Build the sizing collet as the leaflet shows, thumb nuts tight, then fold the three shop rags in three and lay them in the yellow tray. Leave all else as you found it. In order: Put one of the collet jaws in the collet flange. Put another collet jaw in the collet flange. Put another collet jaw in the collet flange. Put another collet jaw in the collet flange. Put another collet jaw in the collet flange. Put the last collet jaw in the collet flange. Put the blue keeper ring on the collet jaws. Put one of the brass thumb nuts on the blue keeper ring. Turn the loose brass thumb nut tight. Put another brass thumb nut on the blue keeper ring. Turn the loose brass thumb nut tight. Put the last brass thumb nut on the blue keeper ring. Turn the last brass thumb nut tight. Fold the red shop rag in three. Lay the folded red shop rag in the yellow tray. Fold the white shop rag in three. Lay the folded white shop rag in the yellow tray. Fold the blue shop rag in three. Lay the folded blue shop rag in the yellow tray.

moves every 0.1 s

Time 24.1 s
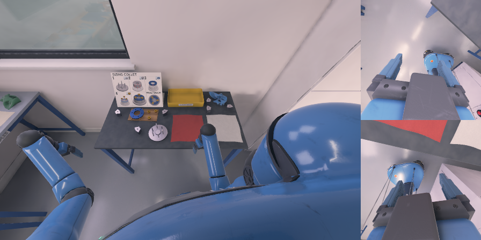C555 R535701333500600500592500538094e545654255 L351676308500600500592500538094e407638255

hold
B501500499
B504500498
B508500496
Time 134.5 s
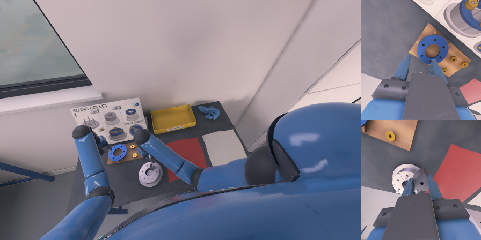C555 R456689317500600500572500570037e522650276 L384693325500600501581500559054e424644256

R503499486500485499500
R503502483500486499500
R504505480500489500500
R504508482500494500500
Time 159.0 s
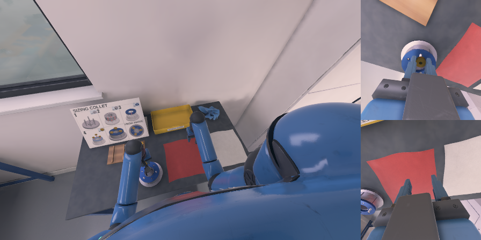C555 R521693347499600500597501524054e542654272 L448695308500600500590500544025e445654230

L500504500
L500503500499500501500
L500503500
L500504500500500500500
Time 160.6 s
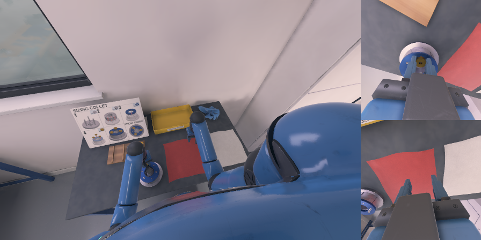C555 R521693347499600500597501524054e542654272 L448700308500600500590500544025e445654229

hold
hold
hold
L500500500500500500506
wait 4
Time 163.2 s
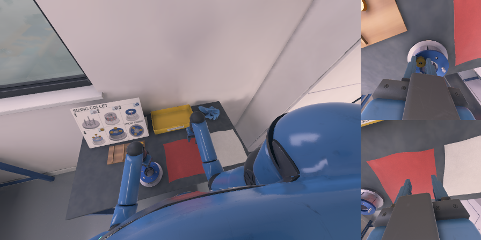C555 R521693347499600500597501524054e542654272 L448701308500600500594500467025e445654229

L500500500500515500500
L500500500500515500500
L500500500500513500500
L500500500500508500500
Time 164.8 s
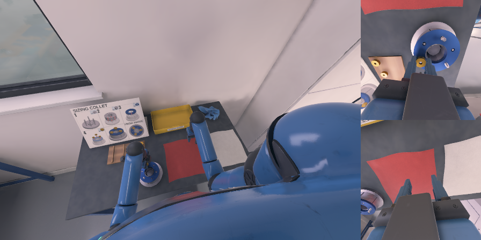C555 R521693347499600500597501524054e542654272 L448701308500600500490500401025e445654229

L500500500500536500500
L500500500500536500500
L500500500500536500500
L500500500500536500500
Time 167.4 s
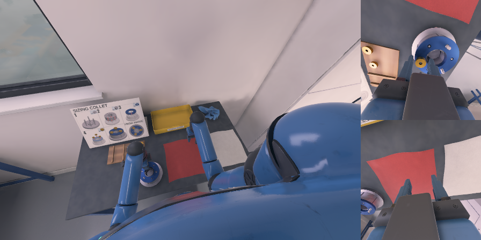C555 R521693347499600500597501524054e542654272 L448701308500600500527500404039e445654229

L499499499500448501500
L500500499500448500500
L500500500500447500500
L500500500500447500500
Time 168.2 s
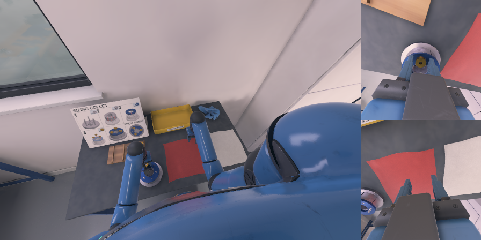C555 R521693347499600500597501524054e542654272 L448701308499600499592501538039e445654229

L500499500500485500500
hold
hold
L500500500
hold
hold
L500500500500500500496
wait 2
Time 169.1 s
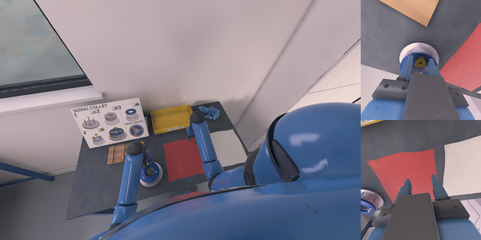C555 R521693347499600500597501524054e542654272 L448701308500600499590501544039e445654229

hold
hold
L500500500500500500496
hold
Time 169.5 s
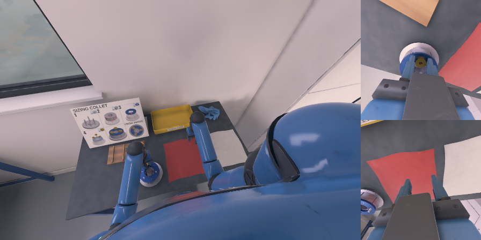C555 R521693347499600500597501524054e542654272 L448701308500600499590501544031e445654229

L500499500500500500496
hold
L500500500500500500496
hold
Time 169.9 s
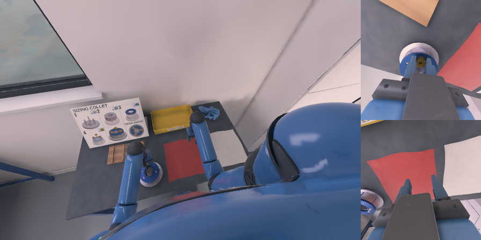C555 R521693347499600500597501524054e542654272 L448701308500600499590501544026e445654229

L500500500500500500496
hold
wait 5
L500500500500505500500
L500500500500520500500
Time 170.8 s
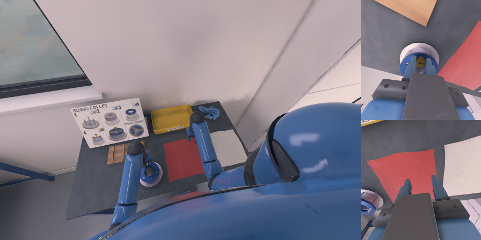C555 R521693347499600500597501524054e542654272 L448701308500600499593501537025e445654229

L500500499500533500500
L500500499500538500500
L500500500500538500500
L500500500500538500500
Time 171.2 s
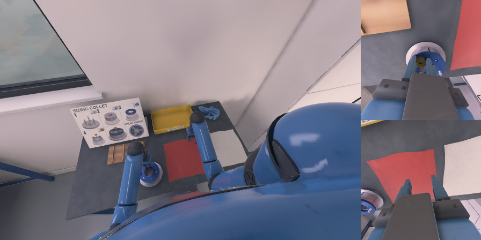C555 R521693347499600500597501524054e542654272 L448701308499600500598500481025e445654229

L500500500500539500500
L500500500500539500500
L500500499499539500500
L500500499499539500500
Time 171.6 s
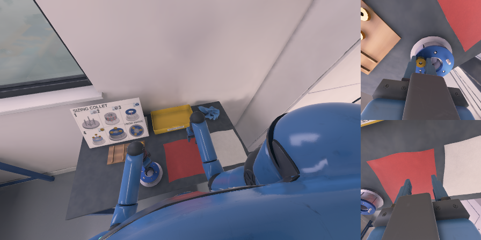C555 R521693347499600500597501524054e542654272 L448701308499600500575500434025e445654229

L500500499500539500500
L500500500500538500500
L500500500500538500500
L500500500500539500500
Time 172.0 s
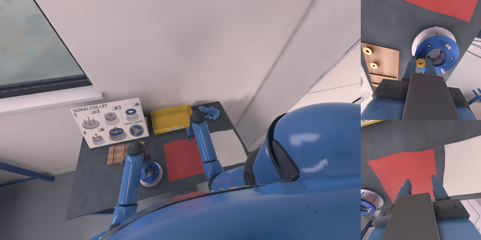C555 R521693347499600500597501524054e542654272 L448701308499600500525500403025e445654229

L500500500500539500500
L500500500500538500500
L500500500499538500500
L500500500500539500500
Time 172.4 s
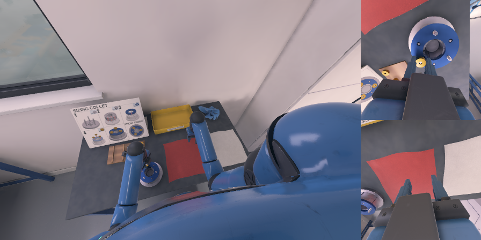C555 R521693347499600500597501524054e542654272 L448701308499600500459500409025e445654229

L500500500500539500500
L500500500500539500500
L500500500500539500500
L500500500500533500500
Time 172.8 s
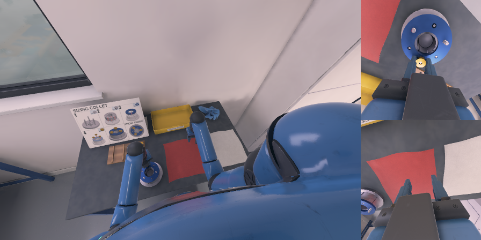C555 R521693347499600500597501524054e542654272 L448701308500600500415500447025e445654229

L500500500500518500500
L500500500500506500500
hold
hold
L500500500500500500514
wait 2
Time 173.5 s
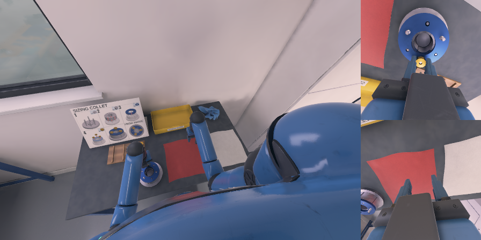C555 R521693347499600500597501524054e542654272 L448701308500600500410500456025e445654228

hold
hold
hold
hold
hold
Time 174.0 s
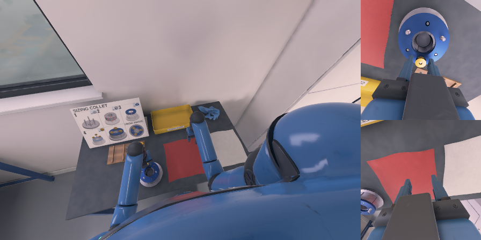C555 R521693347499600500597501524054e542654272 L448701308500600500410500456039e445654228

L500499500500493500500
L500499500500473500500
L500500500500455500500
L500500500500448500500
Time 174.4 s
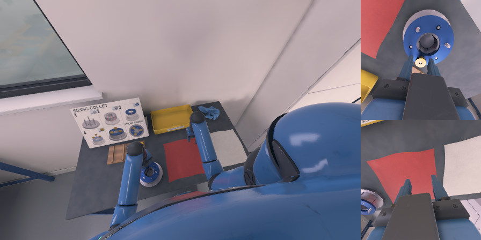C555 R521693347499600500597501524054e542654272 L448701308500600500433500426039e445654229

L500500500500447500500
L500500499500447500500
L500500499500447500500
L500500500500447500500
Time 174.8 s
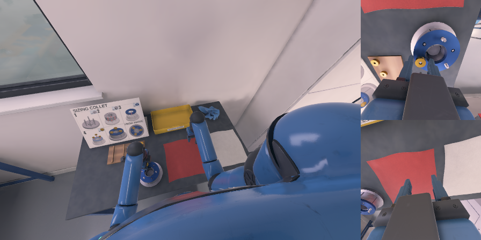C555 R521693347499600500597501524054e542654272 L448701308499600500509500400039e445654229

L500499500500447501500
L500499500500447501500
L500500500500448500500
L500500500500448500500
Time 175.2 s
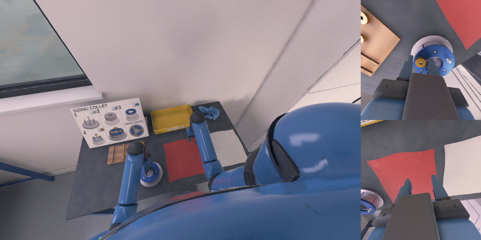C555 R521693347499600500597501524054e542654272 L448701308499600499578500438039e445654229

L500500499500447500500
L500500499501447500500
L500500500501447500500
L500500500500448500500
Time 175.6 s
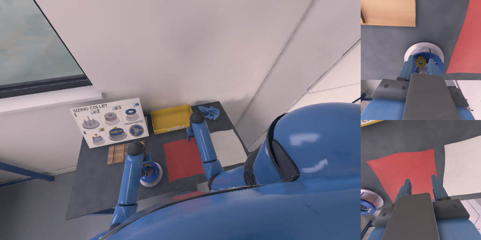C555 R521693347499600500597501524054e542654272 L448701308499600499599501514039e445654229

L500500500500465500500
L500499500500487500500
hold
hold
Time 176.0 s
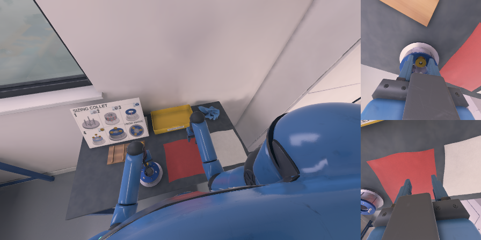C555 R521693347499600500597501524054e542654272 L448701308499600499590501544039e445654229

L500500500
hold
hold
L500500500500500500496
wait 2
L500500500500500500496
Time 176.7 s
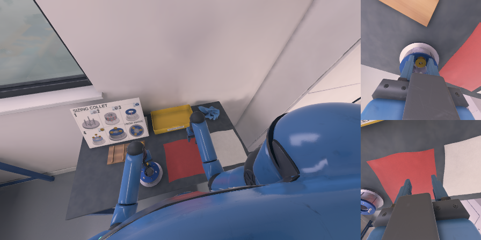C555 R521693347499600500597501524054e542654272 L448701308499600499590501544031e445654229

hold
L500499500500500500496
hold
L500500499500500500496
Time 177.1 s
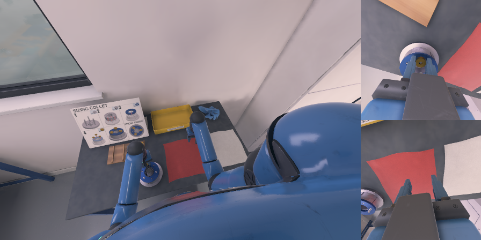C555 R521693347499600500597501524054e542654272 L448701308500600499590501544026e445654229

hold
L500500499500500500496
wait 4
L500500500
hold
hold
L500500500500506500500
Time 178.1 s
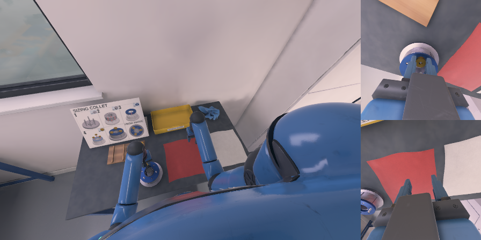C555 R521693347499600500597501524054e542654272 L448701308500600499590501544025e445654229

L500500500500522500500
L500500500500534500500
L500500500500538500500
L500500500500539500500
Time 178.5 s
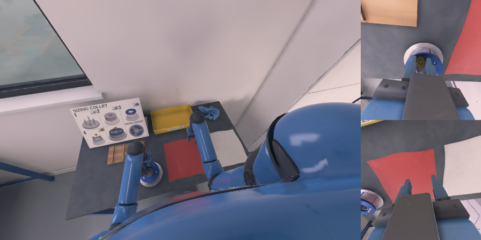C555 R521693347499600500597501524054e542654272 L448701308499600499600501501025e445654229

L500500500500539500500
L500500500500538500500
L500500500499538500500
L500500500499539500500
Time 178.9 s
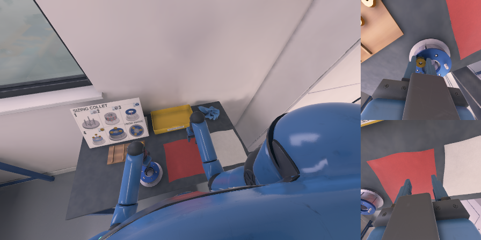C555 R521693347499600500597501524054e542654272 L448701308499600499583501445025e445654229

L500500500500539500500
L500500500500538500500
L500500500500539500500
L500500500500539500500
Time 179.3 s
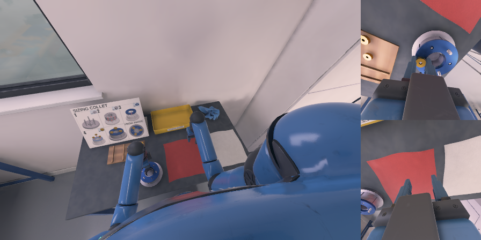C555 R521693347499600500597501524054e542654272 L448701308499600500537500407025e445654229

L500500500500538500500
L500500500500538500500
L500500500500539500500
L500500500500539500500
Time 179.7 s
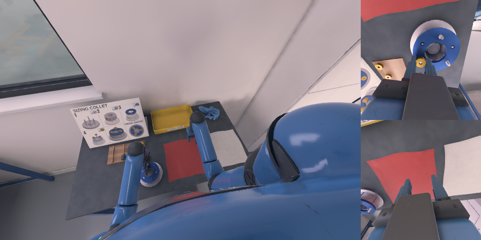C555 R521693347499600500597501524054e542654272 L448701308499600501479500402025e445654228

L500500500499539500500
L500500500499539500500
L500500500500539500500
L500500500500539500500
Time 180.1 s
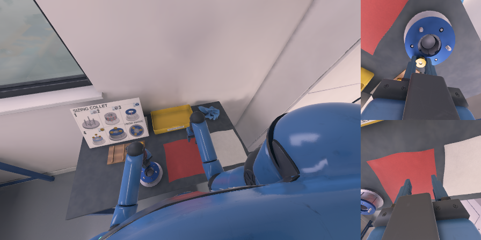C555 R521693347499600500597501524054e542654272 L448701308499600500433500426025e445654228

L500500500500532500500
L500500500500517500500
hold
hold
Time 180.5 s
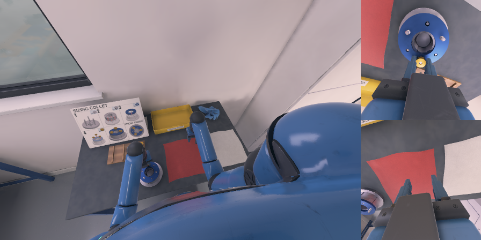C555 R521693347499600500597501524054e542654272 L448701308500600501410500456025e445654228

L500500500500500500514
hold
hold
hold
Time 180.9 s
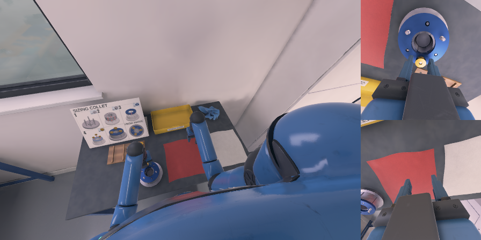C555 R521693347499600500597501524054e542654272 L448701308500600501410500456039e445654228

hold
hold
L500499500500492500500
L500499500500471500500
L500500500500454500500
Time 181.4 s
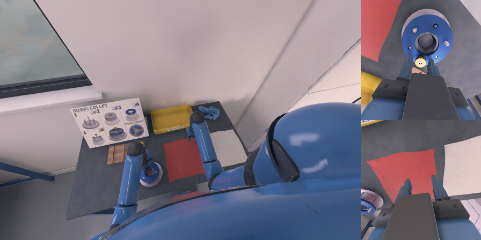C555 R521693347499600500597501524054e542654272 L448701308499600500427500432039e445654228

L500500500500448500500
L500500500500447500500
L500500500500447500500
L500500499500447500500
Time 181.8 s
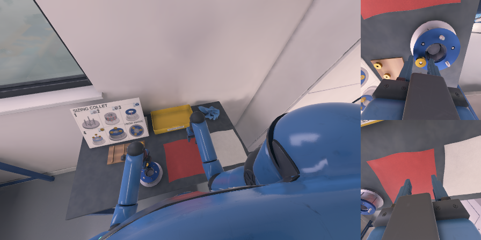C555 R521693347499600500597501524054e542654272 L448701308499600500500500400039e445654229

L500500499500447500500
L500500500500447500500
L500499500500447501500
L500499500500447500500
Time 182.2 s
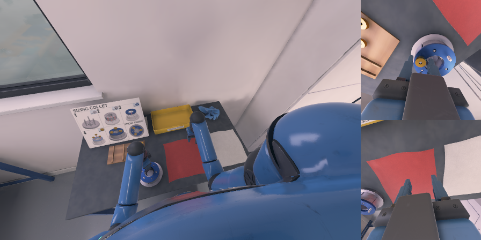C555 R521693347499600500597501524054e542654272 L448701308499600499573500431039e445654229

L500500500500447500500
L499500500500447500500
L500500499500448500500
L500500499500448500500
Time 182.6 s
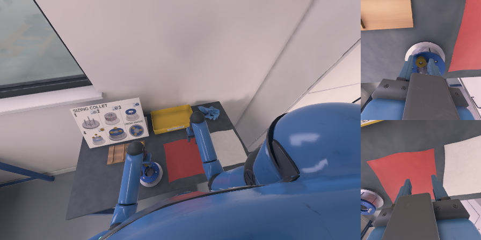C555 R521693347499600500597501524054e542654272 L448701308499600499600501496039e445654229

L500500500500449500500
L501499500500467500500
L501499500
L500500500500498500500
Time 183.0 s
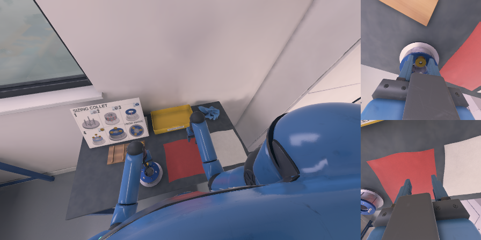C555 R521693347499600500597501524054e542654272 L448701308500600499590501544039e445654229

hold
hold
L500500500500501500496
hold
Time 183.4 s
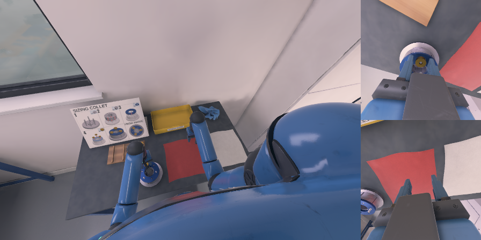C555 R521693347499600500597501524054e542654272 L448701308500600498590501544039e445654229

hold
hold
hold
L500499500500500500496
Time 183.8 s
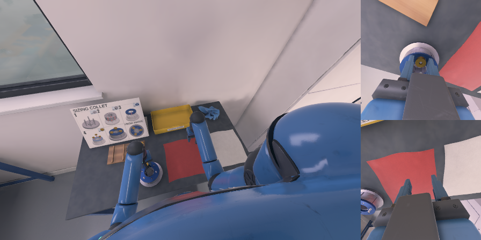C555 R521693347499600500597501524054e542654272 L448701308500600498590501543035e445654229

hold
L500500500501500500496
hold
L500500500500500500496
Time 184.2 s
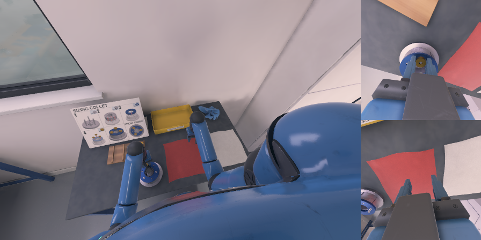C555 R521693347499600500597501524054e542654272 L448701308500600499590500543027e445654229

hold
L500499500500500500496
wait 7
L500499500500507500500
L500500500500523500500
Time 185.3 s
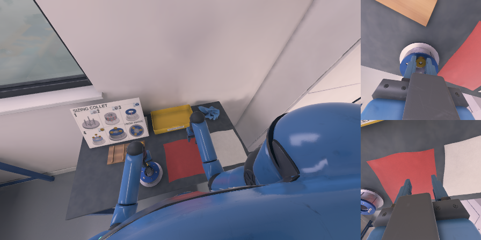C555 R521693347499600500597501524054e542654272 L448701308500600499591500542025e445654229

L500500500500535500500
L500500500500538500500
L500500500500538500500
L500500500500539500500
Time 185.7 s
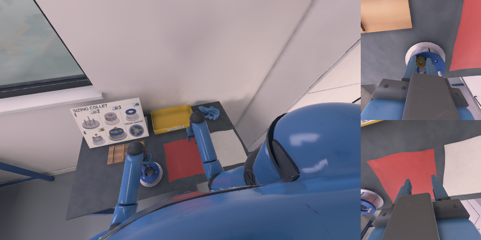C555 R521693347499600500597501524054e542654272 L448701308500600499599500485025e445654229

L500500500499539500500
L500500500500539500500
L500500500500538500500
L500500500500538500500
